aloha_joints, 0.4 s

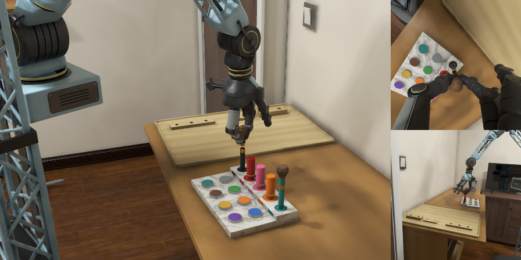R joints 82 42 44 124 -49 30 -20, 459 -366 143, 10 4 -99, 95 31 10, 7, tips 0 -16 175, 30 95 176, 0 14 177, -30 99 175. Torso joints 610. Camera -374 -1220 690, 56 72 -41, 78 -63 -4
[1.427, 0.740, 0.774, 2.157, -0.853, 0.531, -0.354, 0.05, 0.000, -0.016, 0.175, 0.030, 0.095, 0.176, 0.000, 0.014, 0.177, -0.030, 0.099, 0.175, 0.610]

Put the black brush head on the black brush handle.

[1.409, 0.755, 0.747, 2.156, -0.871, 0.512, -0.340, 0.00, 0.000, 0.015, 0.157, 0.030, 0.095, 0.176, 0.000, -0.034, 0.144, -0.030, 0.099, 0.175, 0.610]
